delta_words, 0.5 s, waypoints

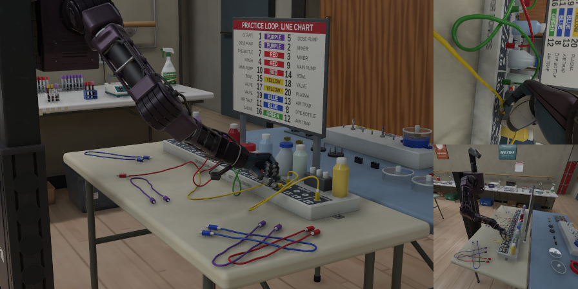R 164 468 1553, 69 63 -35, 54 -12 84, 2, tips 11 29 104, 13 49 105, 6 37 55, -8 34 49, -18 34 44. Base. Camera 526, 0 22 97, 100 0 0

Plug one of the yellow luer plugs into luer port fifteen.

R left 81 up 48 near 58 cw 4 tipleft 1 close 2t502513496i502487495m500500499r500501499l500501499 B500500500
